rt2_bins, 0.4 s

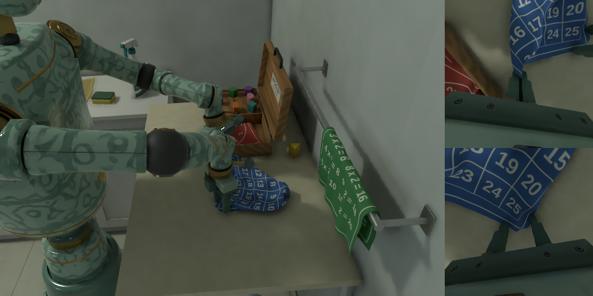R 469 -11 14, 0 0 -100, 41 -91 0, 41. L 492 151 58, 18 -19 -97, -72 -69 1, 3. Base. Camera 437 -788 805, 4 80 -60, 100 -8 -4

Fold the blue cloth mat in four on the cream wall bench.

0 127 128 129 127 128 128 183 128 128 128 128 128 128 244 128 128 128
